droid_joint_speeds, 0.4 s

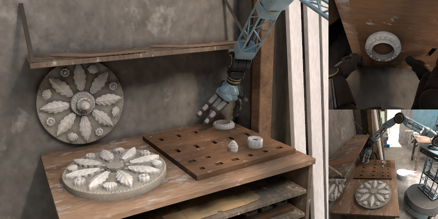R joints 37 59 2 77 8 24 -110, 803 -502 73, 33 -13 -94, 38 93 0, 112, tips 0 -69 176, 30 124 157, 0 66 178, -30 123 159. Torso joints 628. Base. Camera 36 867 541, 61 -75 -27, -78 -62 -5

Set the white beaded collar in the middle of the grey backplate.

[0.01, 0.04, 0.02, 0.01, 0.00, -0.07, 0.00, 0.26, 0.000, 0.000, 0.000, 0.000, 0.000, 0.000, 0.000, 0.000, 0.000, 0.000, 0.000, 0.000, 0.000, 0.000, 0.000, 0.000]
